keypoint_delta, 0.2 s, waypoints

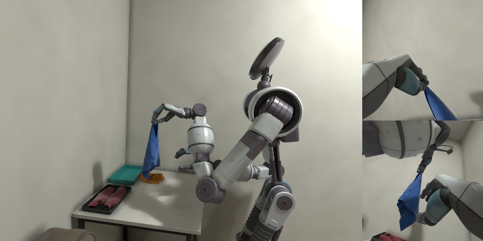R 20 457 1417, -92 30 -25, -32 -95 6, 49, tips 21 23 153, 30 93 155, 6 93 154. L -134 210 1353, -73 66 -15, 65 75 13, 0, tips 20 -54 152, 35 -62 155, 5 -59 154. Base. Camera 704, 1 14 99, 100 -6 0

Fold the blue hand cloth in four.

R503497480482475513498471516t500500500i500499500m500500500 L501485500497498499497498499t504480491i494517493m501506496 B500500500
